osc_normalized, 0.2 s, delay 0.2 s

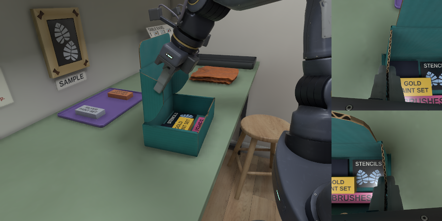R 483 -174 192, 32 0 -95, 2 -100 0, 1. L 496 59 191, 52 -7 -85, -15 -99 0, 1. Base. Camera 318 533 371, 30 -85 -44, -95 -31 -4

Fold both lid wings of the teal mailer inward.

[-0.060, 0.015, -0.045, -0.001, -0.127, -0.052, 1.00, -0.059, -0.010, -0.045, -0.007, -0.126, 0.054, 1.00, 0.000, 0.000, 0.000]
